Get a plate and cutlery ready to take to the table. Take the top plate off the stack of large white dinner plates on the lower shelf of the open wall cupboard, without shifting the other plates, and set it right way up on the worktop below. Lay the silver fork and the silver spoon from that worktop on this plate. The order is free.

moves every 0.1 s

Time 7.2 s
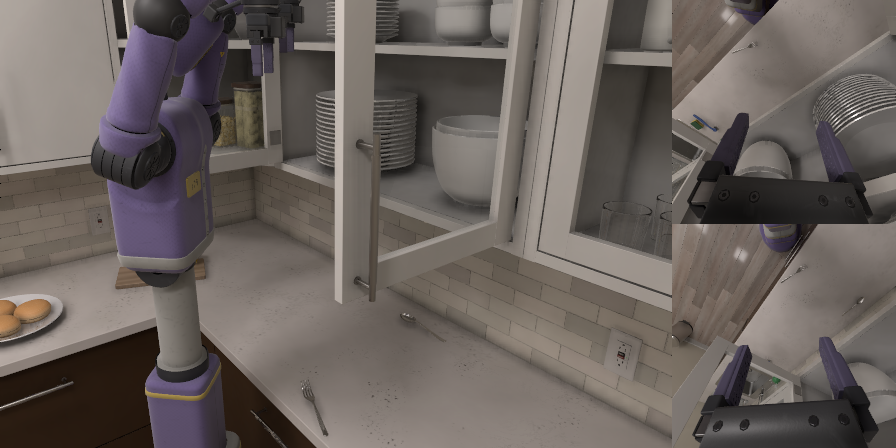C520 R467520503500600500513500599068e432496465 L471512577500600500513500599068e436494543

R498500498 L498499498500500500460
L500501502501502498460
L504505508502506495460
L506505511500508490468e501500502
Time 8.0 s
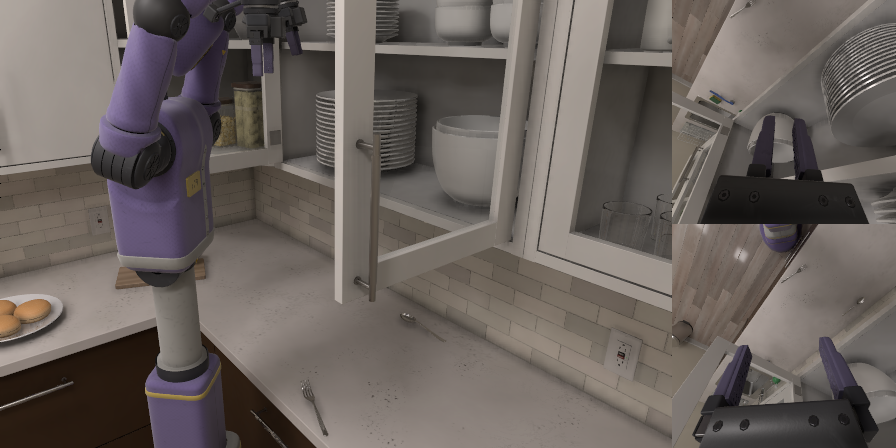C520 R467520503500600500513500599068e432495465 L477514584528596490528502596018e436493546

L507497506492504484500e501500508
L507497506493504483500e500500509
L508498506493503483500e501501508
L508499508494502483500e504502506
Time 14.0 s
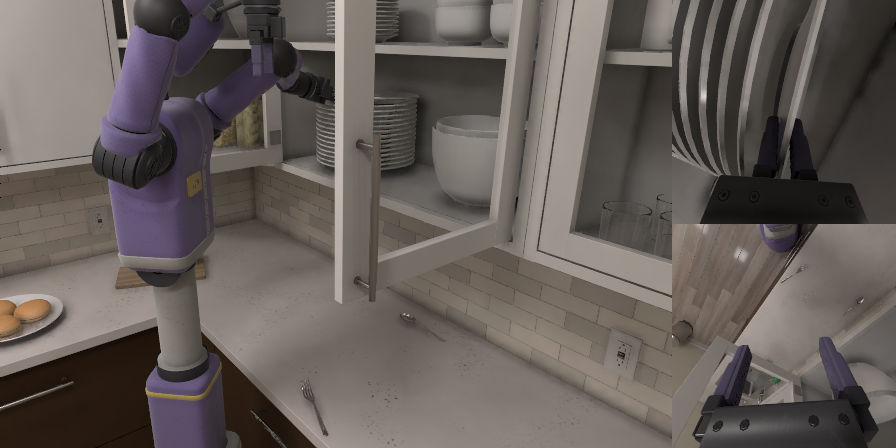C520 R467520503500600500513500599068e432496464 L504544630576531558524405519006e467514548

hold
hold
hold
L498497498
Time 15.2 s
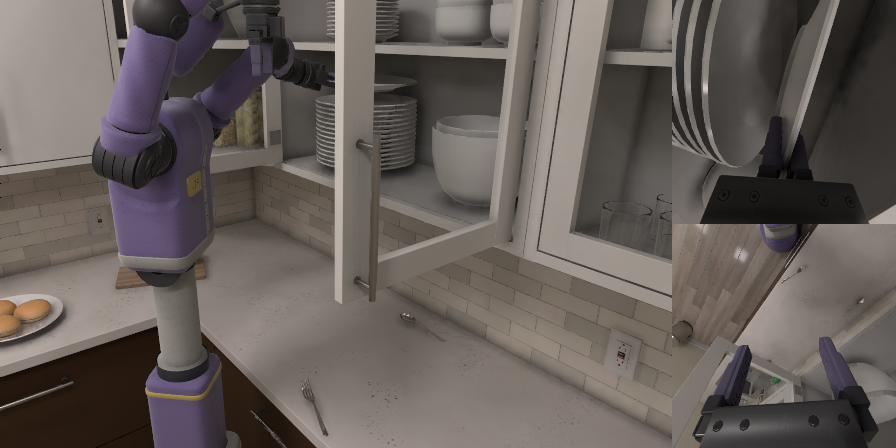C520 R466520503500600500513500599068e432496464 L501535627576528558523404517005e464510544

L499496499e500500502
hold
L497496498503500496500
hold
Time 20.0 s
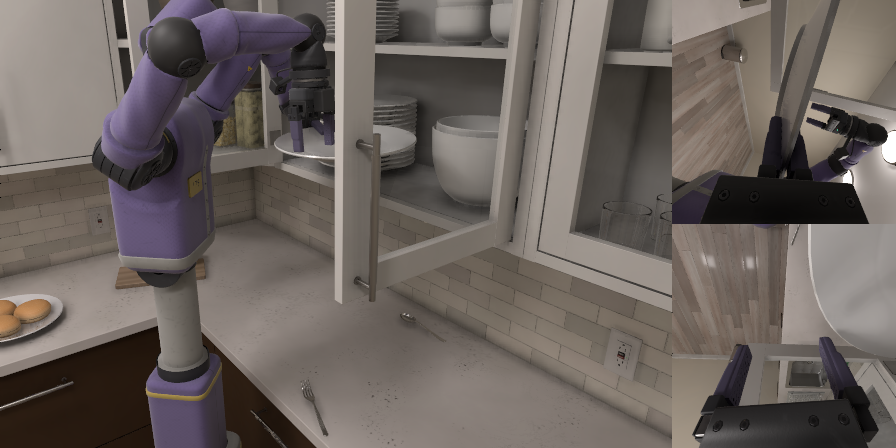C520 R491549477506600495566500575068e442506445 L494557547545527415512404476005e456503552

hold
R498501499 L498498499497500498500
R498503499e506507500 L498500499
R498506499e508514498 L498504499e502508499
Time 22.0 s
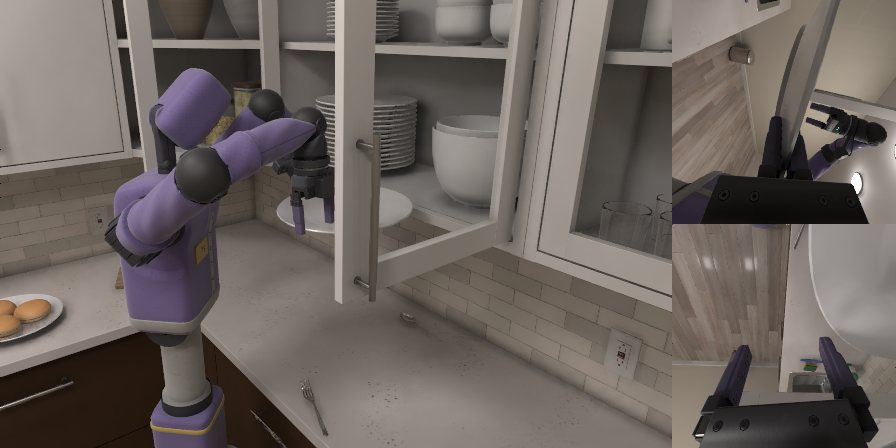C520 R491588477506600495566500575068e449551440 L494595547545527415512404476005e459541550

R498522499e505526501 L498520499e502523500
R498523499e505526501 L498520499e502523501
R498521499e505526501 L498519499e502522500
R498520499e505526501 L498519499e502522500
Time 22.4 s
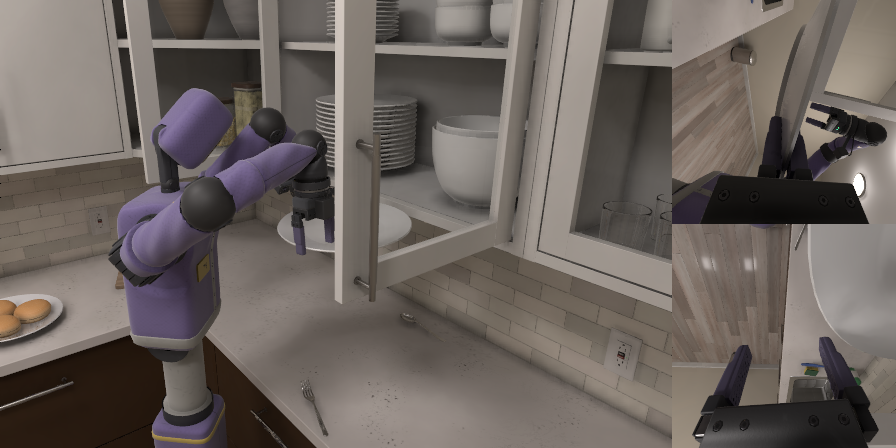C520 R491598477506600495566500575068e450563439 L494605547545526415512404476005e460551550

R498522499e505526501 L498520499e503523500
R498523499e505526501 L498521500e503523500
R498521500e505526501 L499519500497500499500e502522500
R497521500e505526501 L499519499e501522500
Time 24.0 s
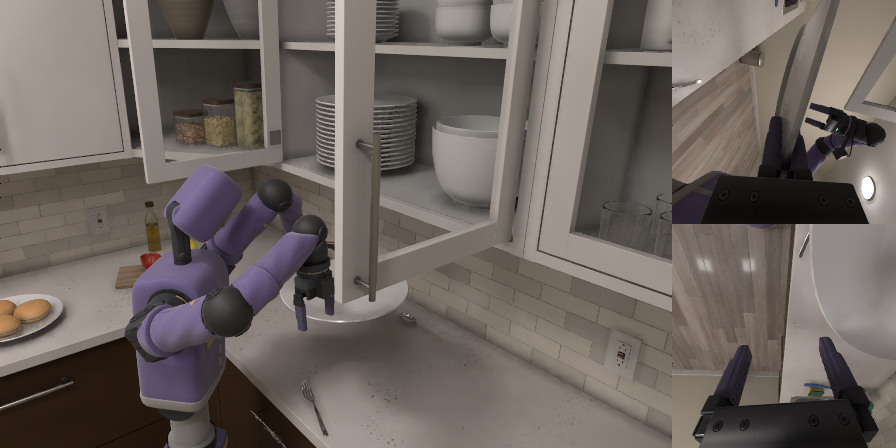C520 R491638477506600495566500575068e455608438 L494645547545526415512404477005e463592548

R498522499e506527501 L498520500e503523499
R498520499e506526502 L498518500e503522498
R498517500e506525503 L498516499e501521497
R498514500e506522503 L498512499e501518497
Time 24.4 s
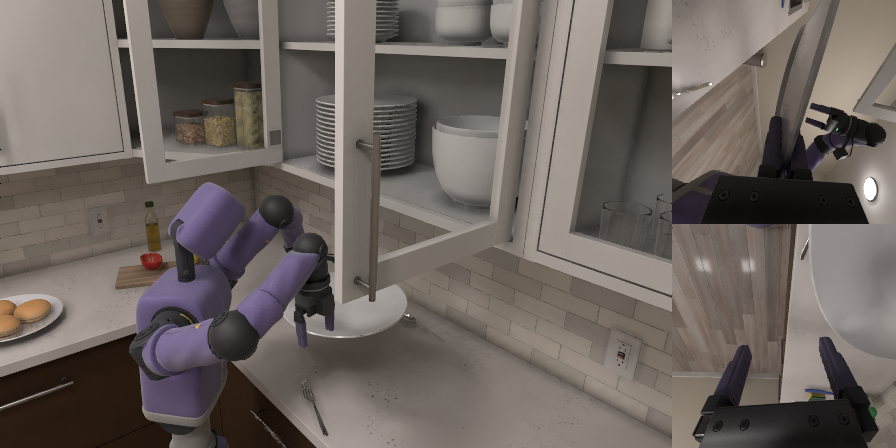C520 R491646477506600495566500575068e457619437 L494654547545527415512404476005e463602547

R498511499e505517502 L498509500e502514498
R498508499e505513502 L498506500e504509500
R498505500e505508502 L498503500
Re504506501
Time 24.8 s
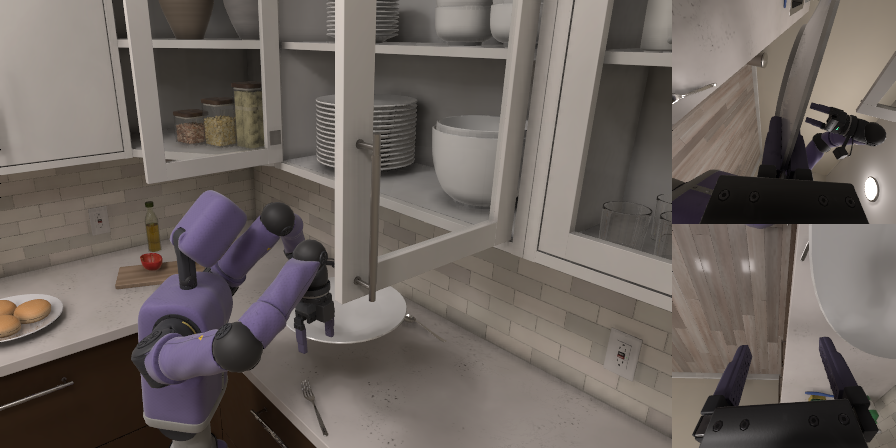C520 R491649477506600495566500575068e458625438 L494657547545526415512404477005e464607546

hold
hold
hold
R498502499 L499500499
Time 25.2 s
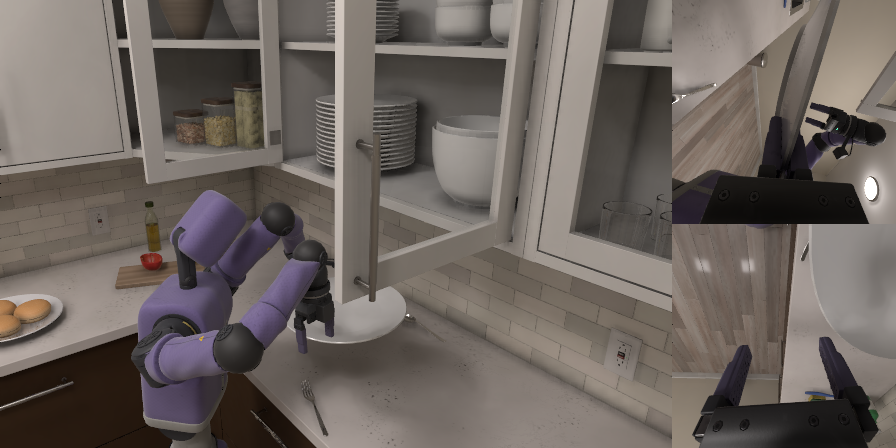C520 R491649477506600495566500575068e458625438 L494657547545526415512404477005e464607547

R498507499e505512502 L499504499e503509497
R499513499e507520502 L499510499e504517495
R499518499e506522502 L499516499e505521496
R499522500e504523501 L499521500e505523499
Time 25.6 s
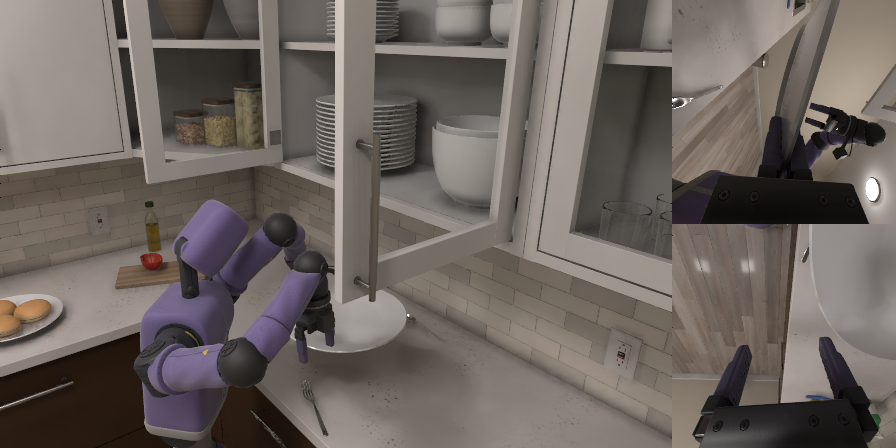C520 R491656477506600495566500575068e460632438 L494663547545527415512404476005e465613545

R498526500500500501500e504526499 L498525500e506525501
R498528499e504527498 L498526500e506525502
R498525499e504525499 L498522500e504523501
R498523500e504524500 L498521499e503522501
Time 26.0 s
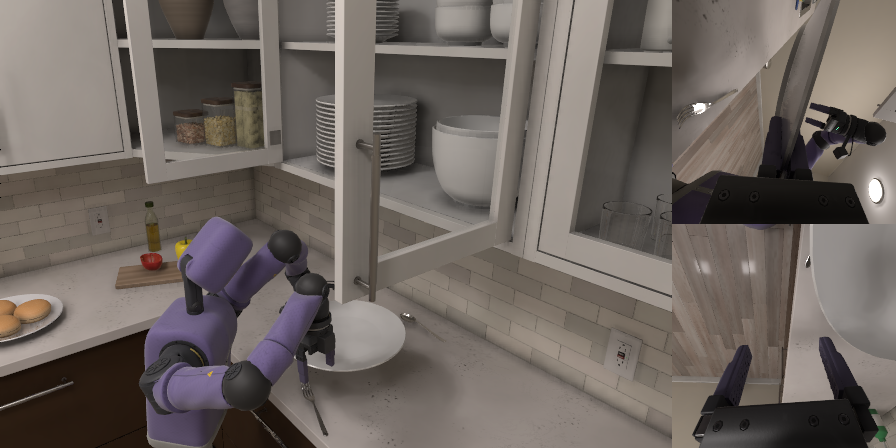C520 R491668477505600495566501575068e461643437 L494675547545526415512404476005e468624546

R498521500e504523500 L498520499e502521501
R499520499e504522500 L499519500e502521500
R499521499e504523499 L499519500e503521500
R498523500e504524499 L498520500e503521501
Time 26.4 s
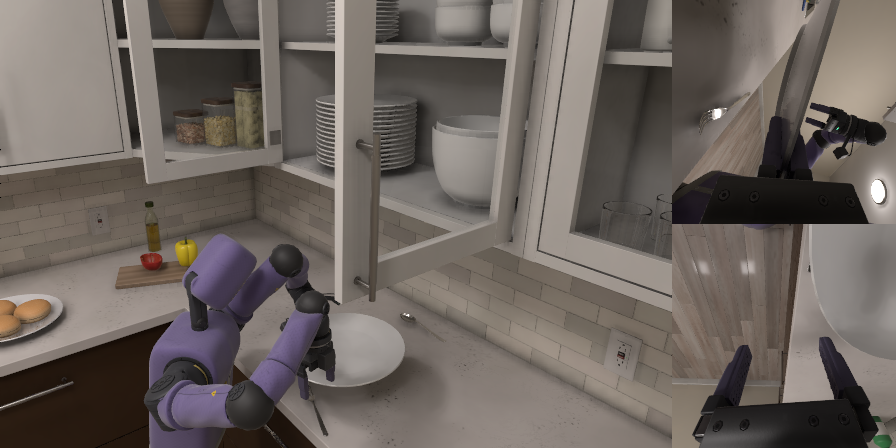C520 R491678477505600495566500575068e462653436 L494685547545526415512404476005e468634546

R498522500e504524499 L498520500e503521501
R498522499e504523499 L498520500e503521501
R498521499e504523499 L498519499e503521500
R498520500e504523500 L499519499e502521500
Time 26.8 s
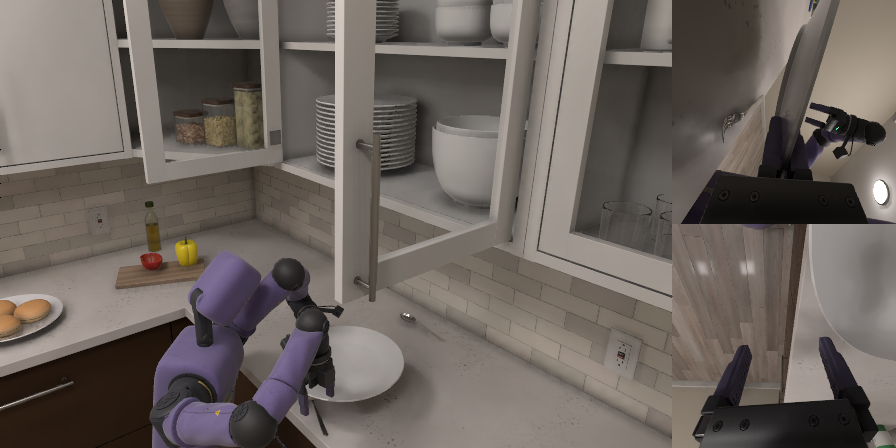C520 R491688477505600495566500575068e463663435 L494695547545526415512404477005e469643546

R498518500e504521501 L499516500e501519500
R498513500e504518501 L498511500e499516498
R498507500500500499500e503511501 L497505500
hold
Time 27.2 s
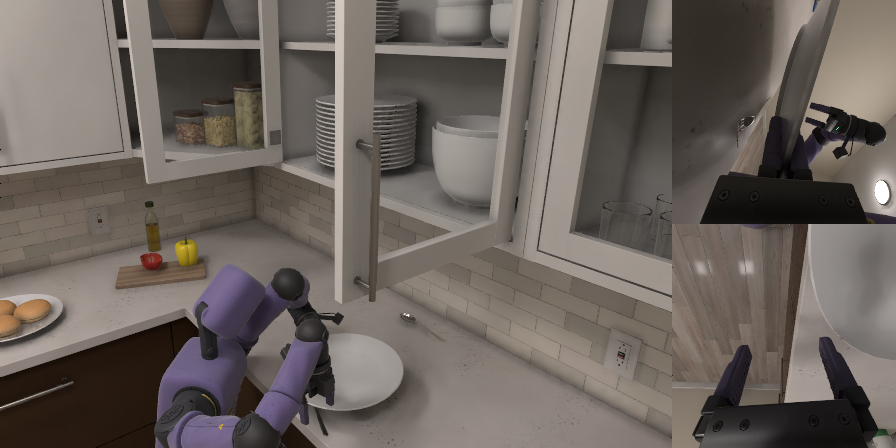C520 R491693477506600495566500575068e464670435 L494700547545526415512404477005e469650546

hold
R498501499
hold
hold
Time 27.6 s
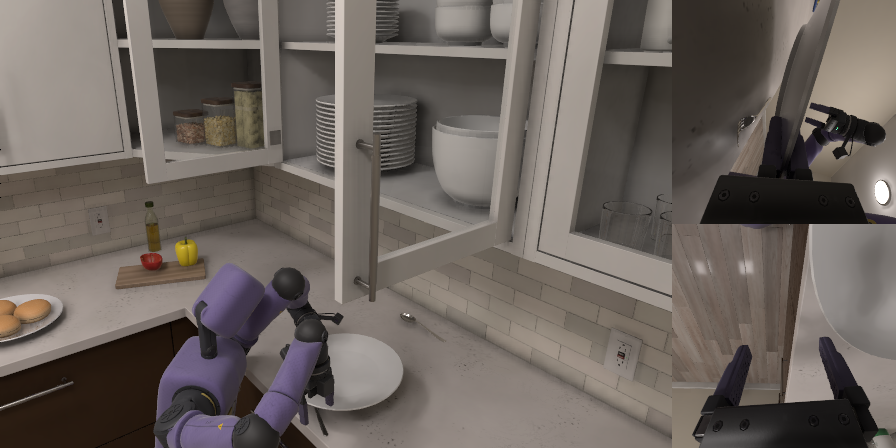C520 R491693477506600495566500575068e464670435 L494700547545526415512404477005e469650546

L509498498498499498500e500500501
L520499498499498498500e498497501
L530500497499498499500e500499503
L538501498498497499500e507505502
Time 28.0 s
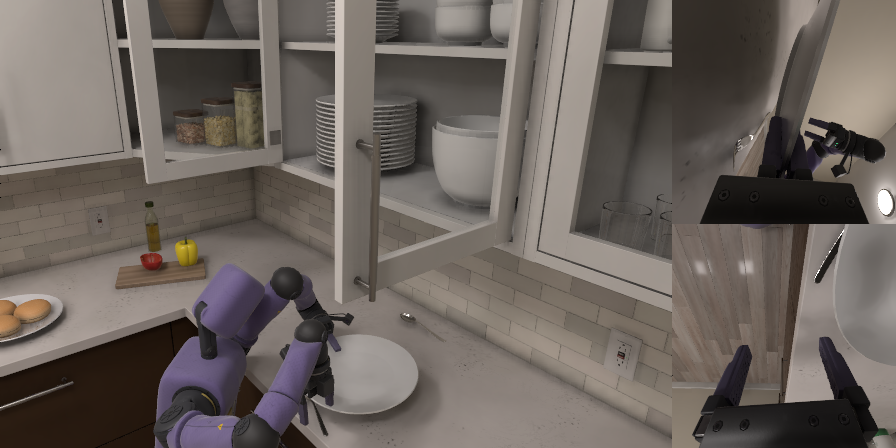C520 R491693477506600495566500575068e464670435 L505701546548529417514404475005e468649546

L542504500498494499500e513511500
L541509502498492499500e515514501
L527516506499491499500e514513504
R498499500 L511520509499491499500e512511507
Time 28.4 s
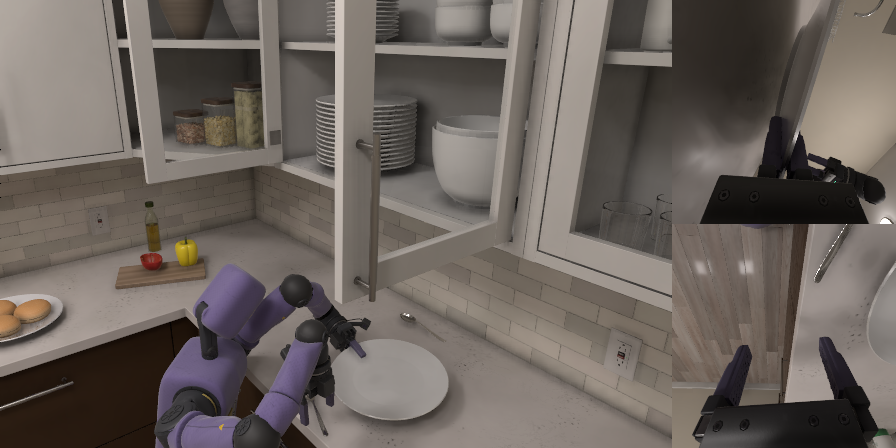C520 R491693477506600495566500575068e464670435 L520707548558530425518405476005e474654545

L500518509498493499500e510510507
L495515508498495499500e509509506
L494511505498497499500e507507506
L496507502e505504505
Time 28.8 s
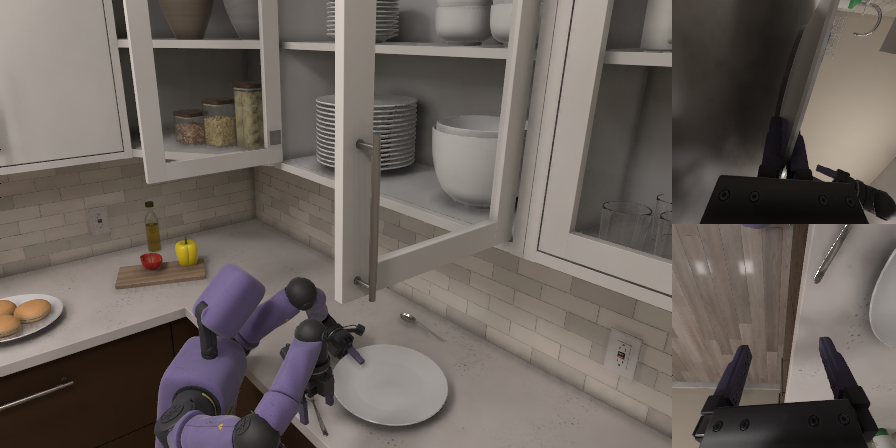C520 R491693477506600495566500575068e464670435 L519714551563531429521405477005e477658548

L497505501498500498500e505505504
L497504501500500499500e504504500
L498502500e501501499
L498501500e501500498
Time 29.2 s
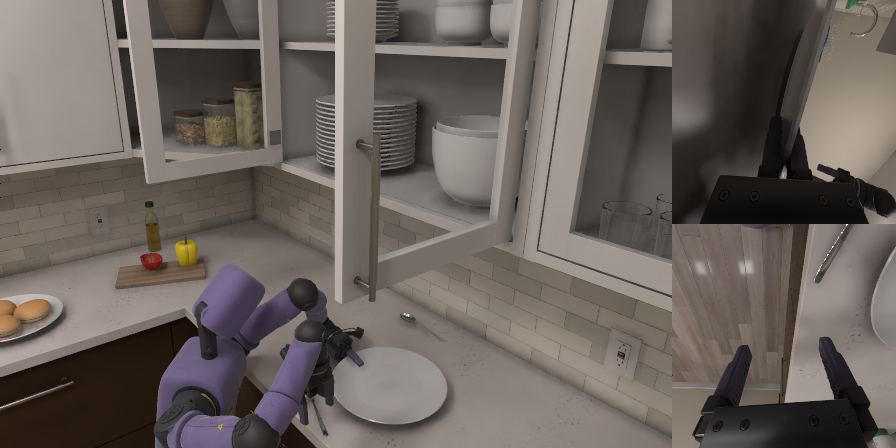C520 R491693477506600495566500575068e464670435 L518716551564529429520404479005e478659549

Le500500497
hold
L499498500498500499500
hold
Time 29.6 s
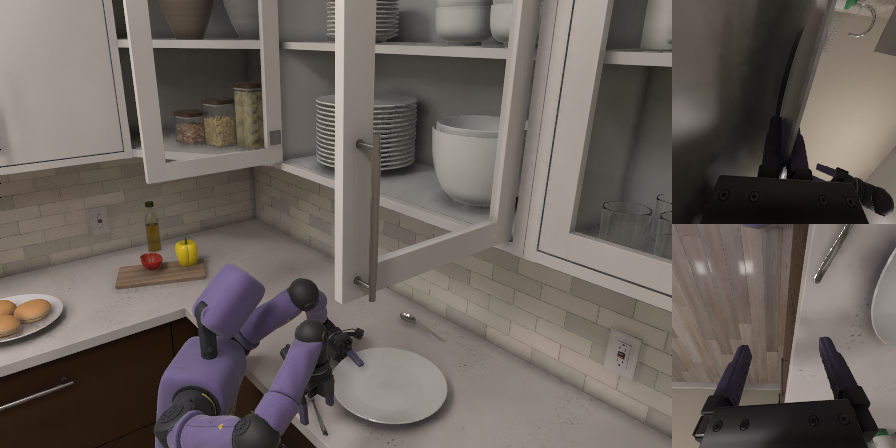C520 R491693477505600495566500575068e464670435 L518716551564528428520404480005e478659550

hold
L498498499
L498499499501500500510
hold
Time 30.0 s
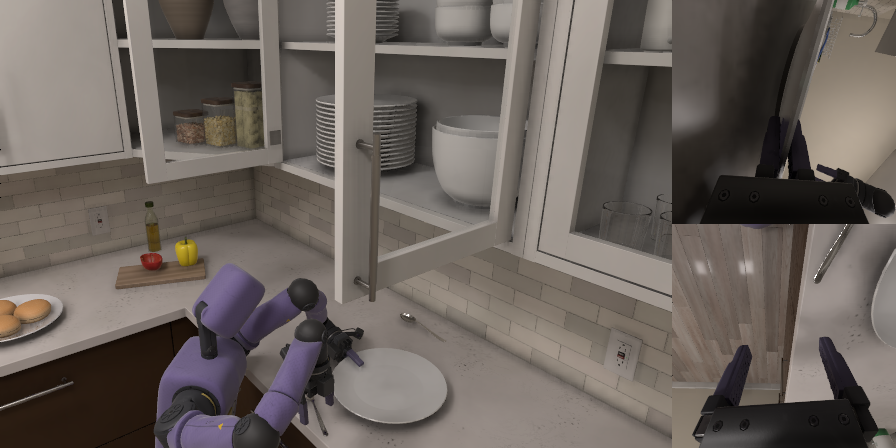C520 R491693477506600495566500575068e464670435 L518716551564529429520404479014e478659549

L499499499501500499500
hold
L498499500
L492497507502501500500
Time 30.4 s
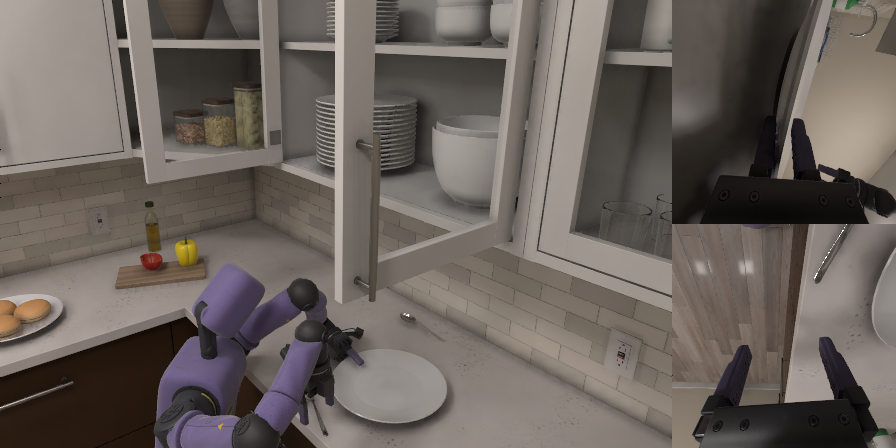C520 R491693477506600495566500575068e464670435 L518716551564529429520404478015e478659549

L484494516502501500503
L478492524500500500500e493493522
L476490527500500500511e489491527
L485484523502500500500e489490514
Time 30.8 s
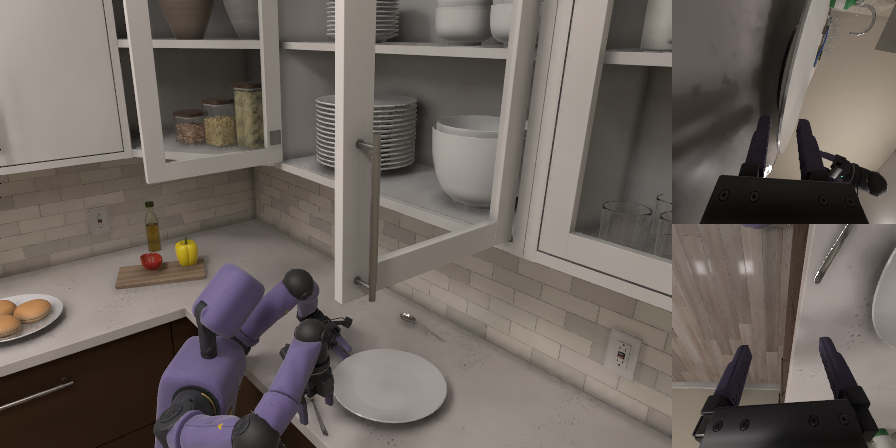C520 R491693477506600495566500575068e464670435 L509712562564530429520405477026e474656558

L498476516505500500500
L506476512510500501500
L509479511515500502500
L511481512517500502500
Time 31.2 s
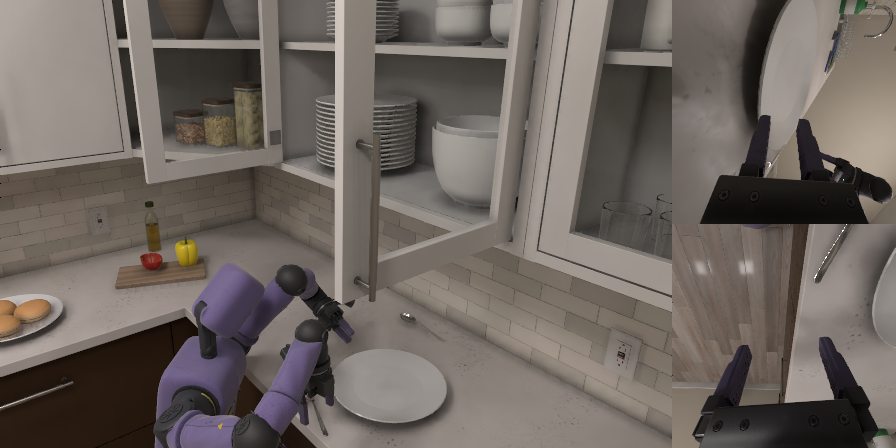C520 R491693477505600495566500575068e464670435 L512702568563544436522411461026e470651554

L513481514517501501540
L518483516517501501540
L523485518517501501540
L526489519517501499539
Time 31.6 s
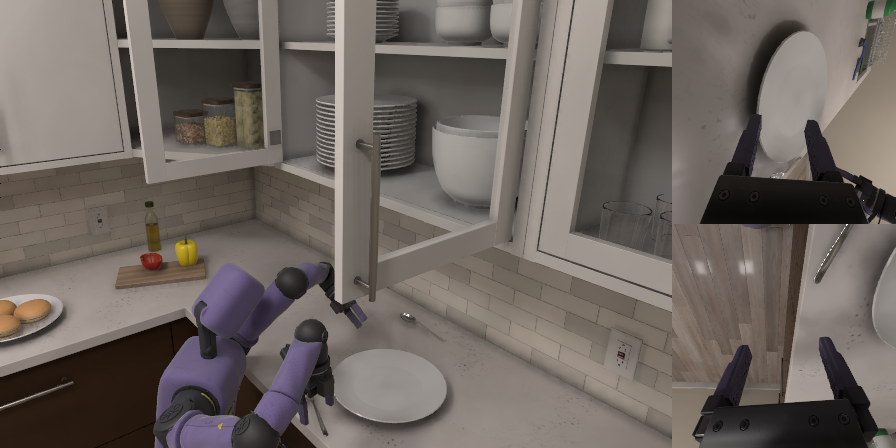C520 R491693477506600495566500575068e464670435 L521695576560561448522425438050e471651550

L529493520517501497500
L531498519517501496500
L531501519517500495500
L531504518517499494500
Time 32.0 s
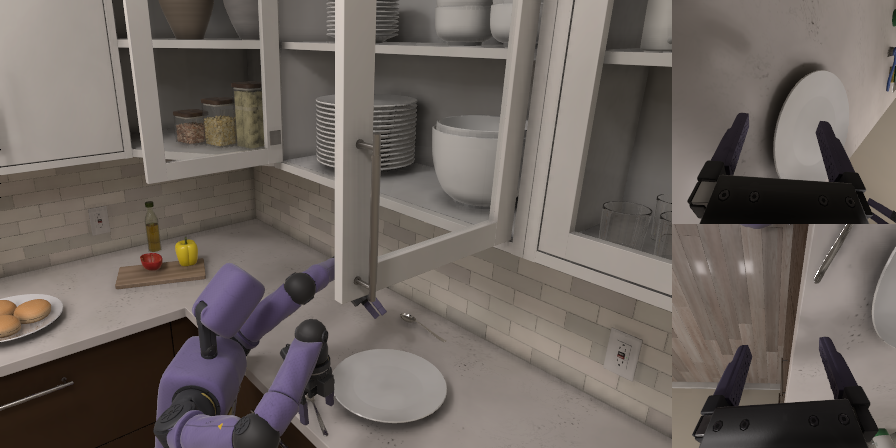C520 R491693477506600495566500575068e464670435 L535695584563569464518442420068e476657553

L531505517516499493500
L530507517516499492500
L529509516516499492500
L528510515516499492500
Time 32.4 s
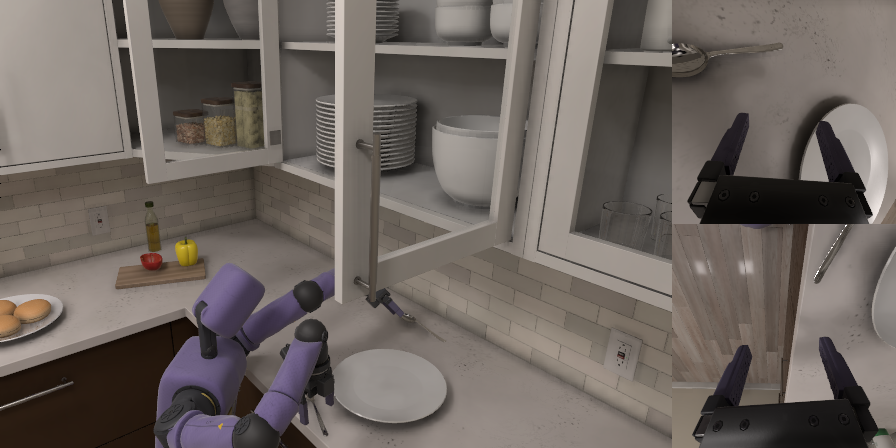C520 R491693477506600495566500575068e464670435 L549698592570569482514462409068e480664555

L527510515516499492500
L526510515516498491500
L525510514516498491500
L524510513515498491500
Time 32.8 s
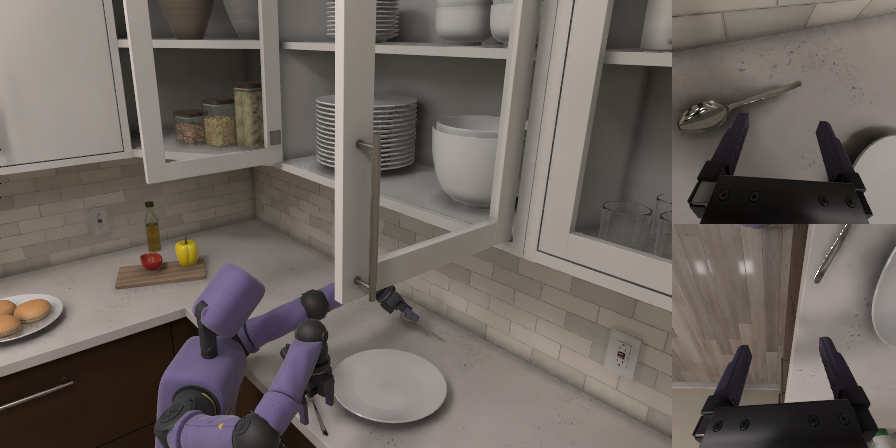C520 R491693477506600495566500575068e464670435 L562702598578562499512484402068e484672558

L523510514515498491500
L518508512513499492500
L513506509511499493500
L506503505507499496500
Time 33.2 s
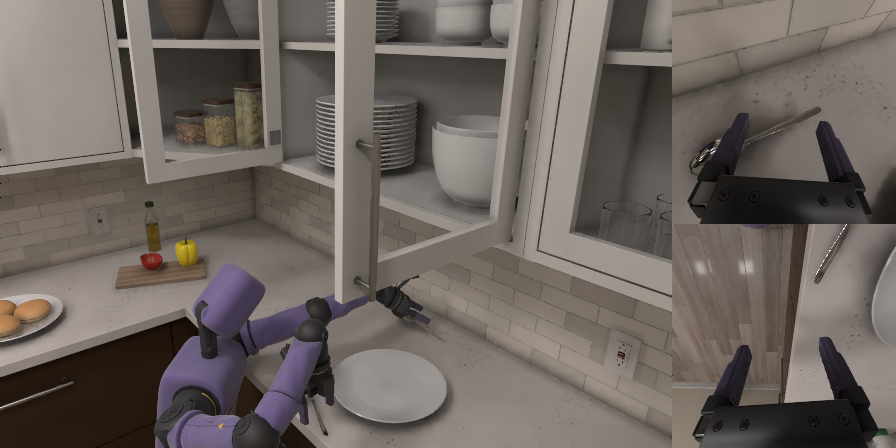C520 R491693477506600495566500575068e464670435 L570706603584553511512500401068e486680562

L500501502
hold
hold
hold
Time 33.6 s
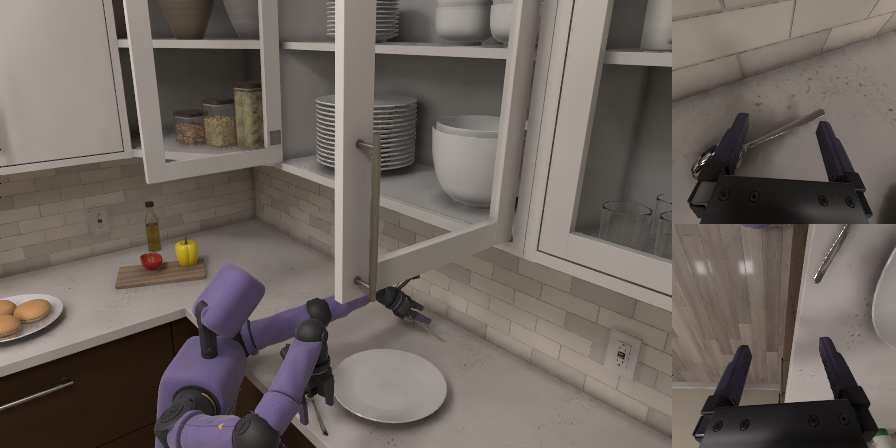C520 R491693477506600495566500575068e464670435 L571706604584552511513501401068e486681563

hold
hold
L496500499
hold
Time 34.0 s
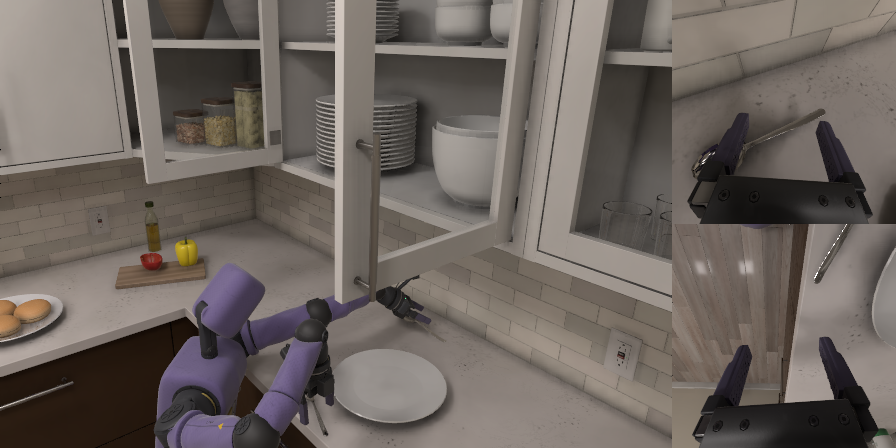C520 R491693477506600495566500575068e464670435 L570706604584552511513501401068e486681562

hold
L497511500
L497522502
L498522502
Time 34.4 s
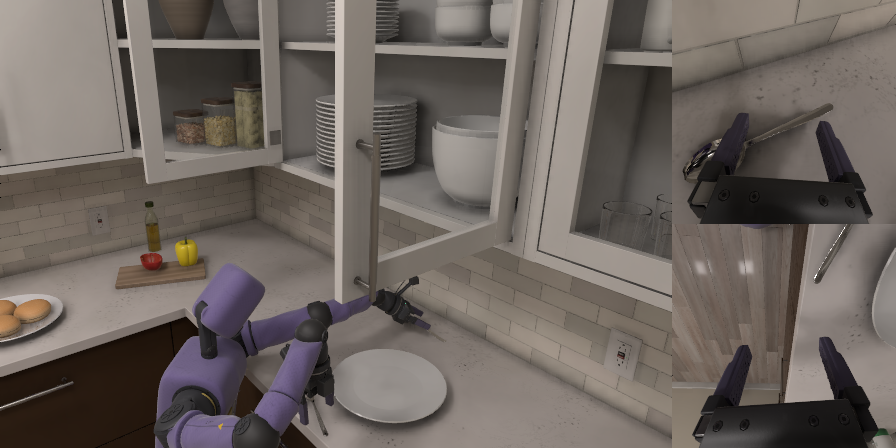C520 R491693477506600495566500575068e464670435 L571712605584552511513501401068e487683563

L497517500
L496511498
L496507497
L493503495
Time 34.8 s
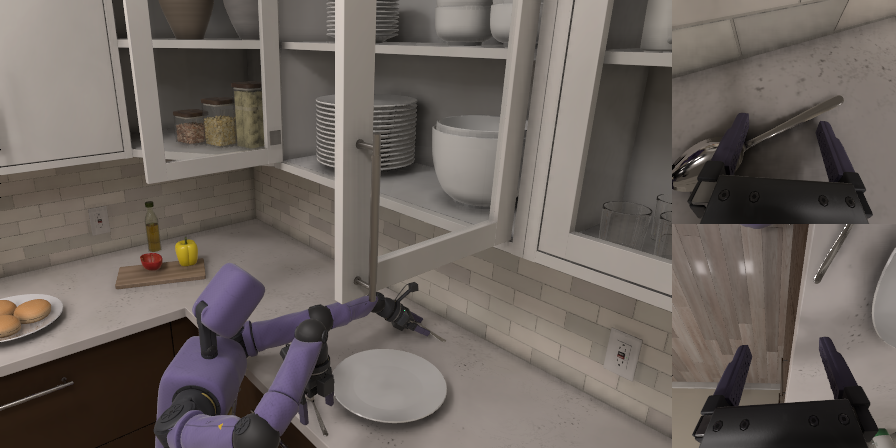C520 R491693477506600495566500575068e464670435 L570717605584552511513501401068e487686563

L488501492
L484501488499500500500
L481501485e499484479
L476501481e498483474
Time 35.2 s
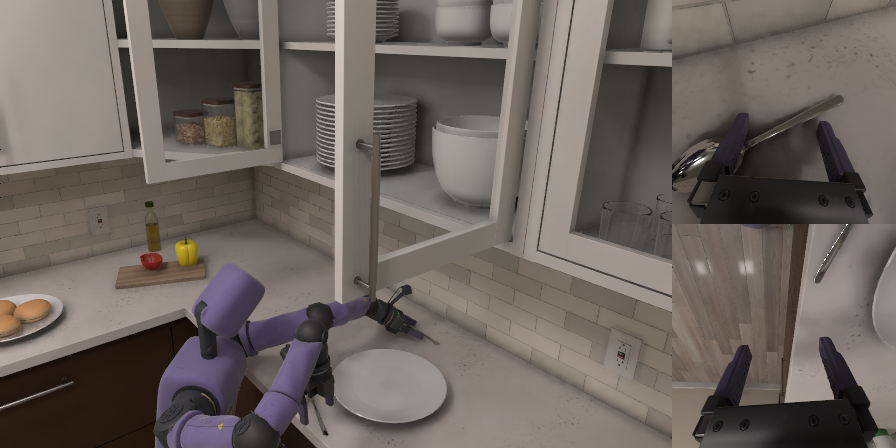C520 R491693477505600495566500575068e464670435 L564717600585552511513501401068e488680555

L471501478e496484469
L469501476e495487469
L469501476e493488471
L473501479
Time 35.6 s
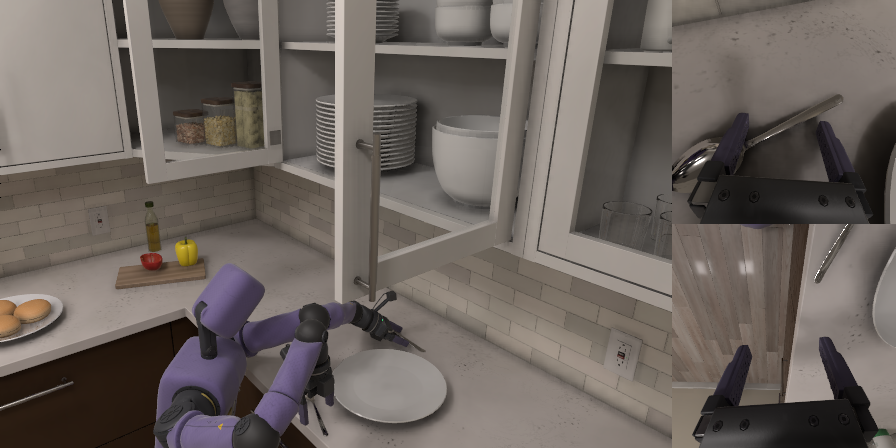C520 R491693477505600495566500575068e464670435 L551717590585552512513501401068e485672541

L479500484
L488490492499501501500
L496480498500502501500
L499480500501507502500
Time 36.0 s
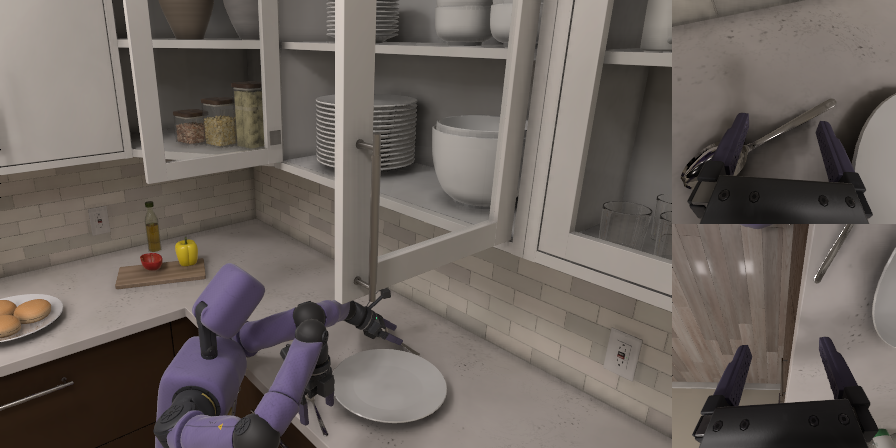C520 R491693477505600495566500575068e464670435 L548712587584553509510502401068e482668536

L500486500501513504500
L500490501502516505500
L499493501503516504460
L499494500503516504460e502500521
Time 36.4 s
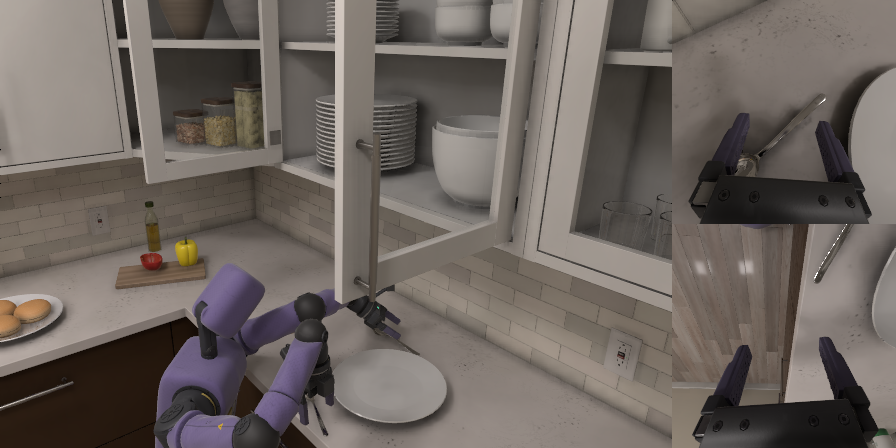C520 R491693477506600495566500575068e464670435 L548708587580559492486505401059e482666543

L499495500504516504460e502501521
L499496501504516503474
L499497501504516503500
L499497501504515503500
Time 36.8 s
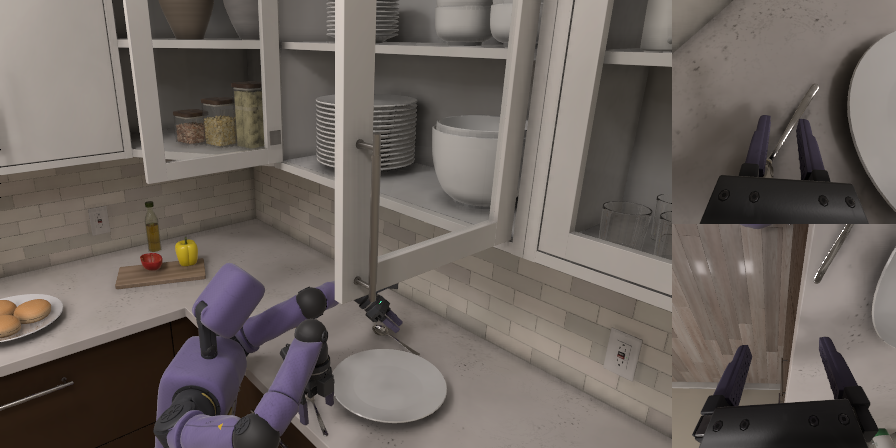C520 R491693477506600495566500575068e464670435 L548707588573564477462510408026e483667552

L499498500504515502500
L498499500504514502500
L498499500504512501500
L498499499502507501500
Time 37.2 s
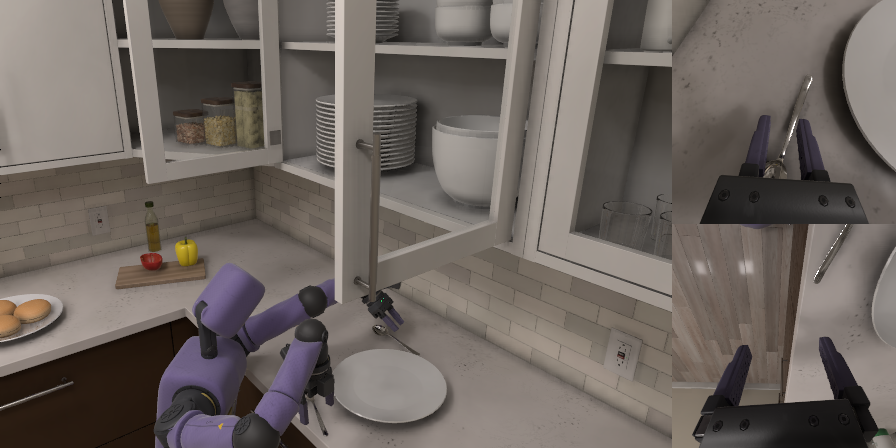C520 R491693477506600495566500575068e464670435 L548707589565568467445513418026e483669559

hold
hold
L498499499
hold
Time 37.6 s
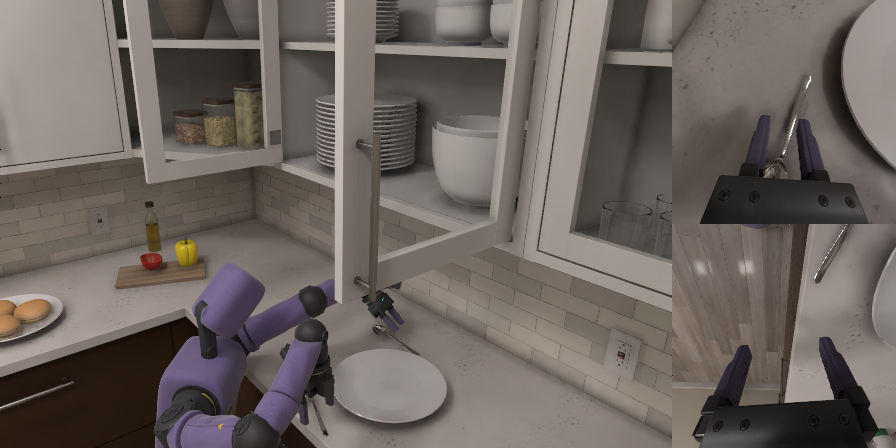C520 R491693477506600495566500575068e464670435 L548707589565568466444513418026e483670560

L499499499
L500499499
hold
hold
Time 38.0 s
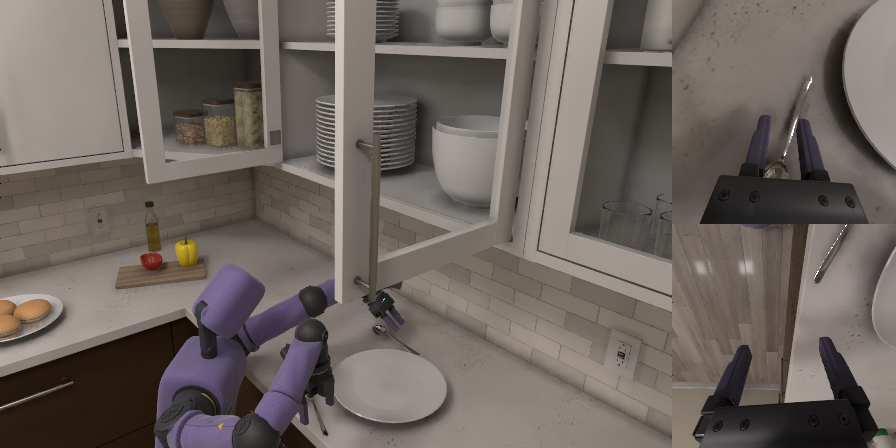C520 R491693477506600495566500575068e464670435 L549707589565568466444513418026e483670560

hold
L495500500502505502500
L491503501504510505500
L490507501504512506500
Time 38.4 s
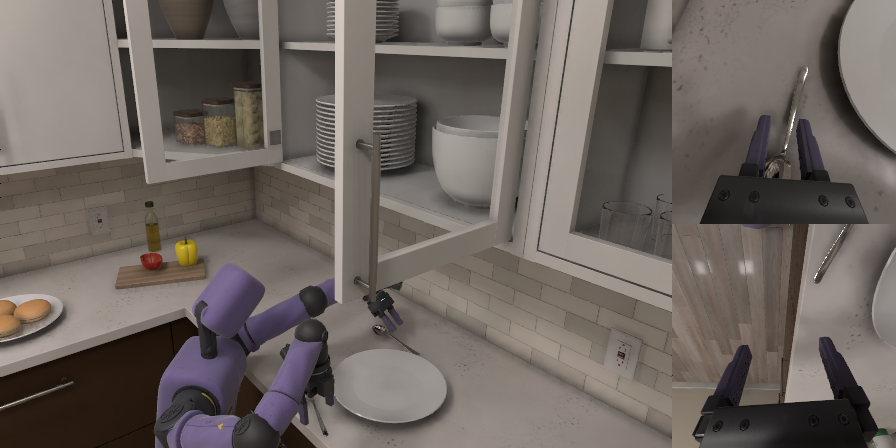C520 R491693477506600495566500575068e464670435 L547708589558573463436513424026e483671562

L491511501504512506500
L492515501503510505500
L493518501502506503500
L495516500501503502500
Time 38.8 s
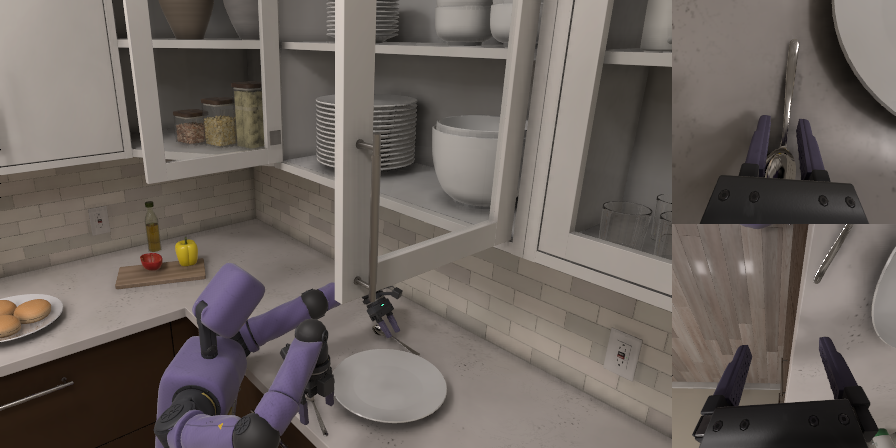C520 R491693477506600495566500575068e464670435 L544716590548578459426511434026e483676567

L496512499
L497506498
L498502498
hold
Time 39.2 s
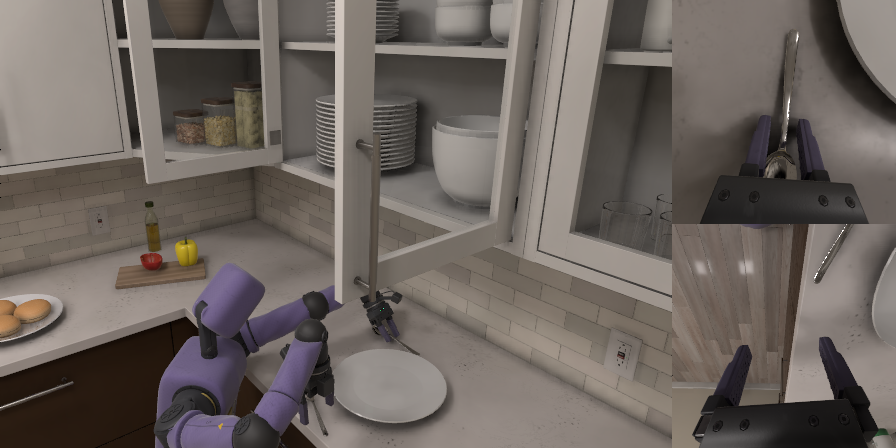C520 R491693477506600495566500575068e464670435 L544718590547578459426510434026e484678567

hold
L497499499500500499474
hold
L498499498
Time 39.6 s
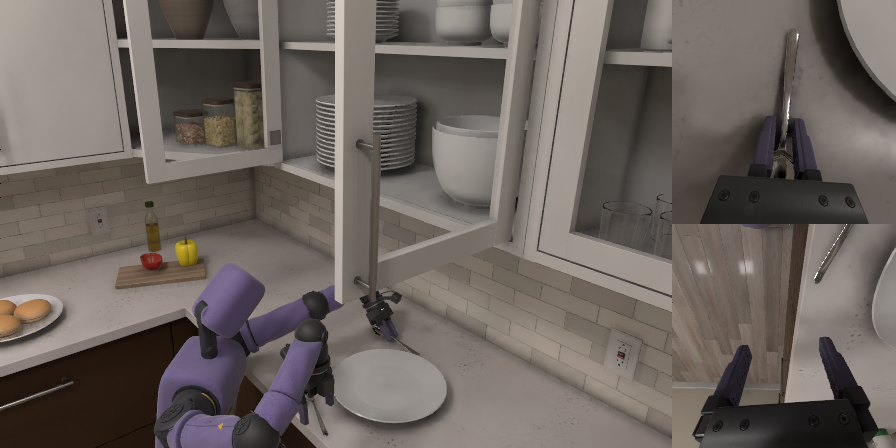C520 R491693477506600495566500575068e464670435 L544718590548578459426511434009e484678567

hold
hold
hold
L497498499
